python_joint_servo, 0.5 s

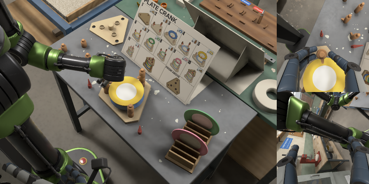R joints 57 9 128 20 115 -14, 122 -346 1420, -52 79 -32, 55 2 -84, 126, tips 0 -75 146, 12 74 147, -12 74 147. L joints -33 -5 97 -46 -99 -122, 363 153 975, -29 34 -89, 77 64 -1, 30, tips 0 23 145, 12 -23 146, -12 -25 147. Torso joints 835. Base. Camera 228 -602 2019, 19 51 -84, 94 -35 0
right.servo_j([0.998, 0.150, 2.228, 0.344, 2.003, -0.239])
right.gripper.move(0.126)
right.move_thumb(0.000, -0.075, 0.146)
right.move_index(0.012, 0.074, 0.147)
right.move_middle(-0.012, 0.074, 0.147)
left.servo_j([-0.572, -0.087, 1.695, -0.807, -1.736, -2.133])
left.gripper.move(0.030)
left.move_thumb(0.000, 0.023, 0.145)
left.move_index(0.012, -0.023, 0.146)
left.move_middle(-0.012, -0.025, 0.147)
torso.move(0.835)
base.move(0.000, 0.000, 0.000)

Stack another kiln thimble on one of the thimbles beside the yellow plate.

right.servo_j([0.998, 0.150, 2.229, 0.344, 2.003, -0.239])
left.servo_j([-0.525, -0.122, 1.879, -0.831, -1.837, -2.232])
left.gripper.move(0.038)
left.move_thumb(0.000, 0.028, 0.145)
left.move_index(0.012, -0.027, 0.146)
left.move_middle(-0.012, -0.027, 0.147)
